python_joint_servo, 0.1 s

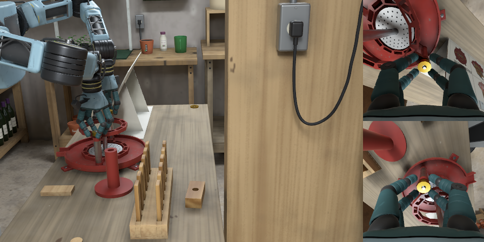R joints 81 41 -101 126 74 -81 -57, 337 -98 136, 0 0 -100, -81 59 0, 21, tips 18 -19 131, 19 18 131, -19 18 131, -19 -18 131. L joints 105 34 -124 119 89 -61 12, 379 111 137, 0 0 -100, -36 93 0, 20, tips 19 19 131, 19 -18 131, -19 -17 131, -19 17 131. Torso joints 747. Base. Camera 387 -1365 596, 16 93 -33, 98 -18 -3
right.servo_j([1.409, 0.719, -1.757, 2.203, 1.295, -1.406, -0.993])
right.gripper.move(0.021)
right.move_thumb(0.018, -0.019, 0.131)
right.move_index(0.019, 0.018, 0.131)
right.move_middle(-0.019, 0.018, 0.131)
right.move_ring(-0.019, -0.018, 0.131)
left.servo_j([1.839, 0.600, -2.173, 2.070, 1.559, -1.071, 0.203])
left.gripper.move(0.020)
left.move_thumb(0.019, 0.019, 0.131)
left.move_index(0.019, -0.018, 0.131)
left.move_middle(-0.019, -0.017, 0.131)
left.move_ring(-0.019, 0.017, 0.131)
torso.move(0.747)
base.move(0.000, 0.000, 0.000)

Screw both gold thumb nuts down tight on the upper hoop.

right.servo_j([1.411, 0.719, -1.758, 2.203, 1.297, -1.406, -1.008])
right.gripper.move(0.024)
right.move_thumb(0.018, -0.022, 0.131)
right.move_index(0.019, 0.023, 0.131)
right.move_middle(-0.019, 0.021, 0.132)
right.move_ring(-0.019, -0.022, 0.131)
left.servo_j([1.838, 0.599, -2.172, 2.067, 1.561, -1.072, 0.210])
left.gripper.move(0.022)
left.move_thumb(0.019, 0.021, 0.131)
left.move_index(0.019, -0.021, 0.131)
left.move_middle(-0.019, -0.021, 0.131)
left.move_ring(-0.019, 0.022, 0.131)
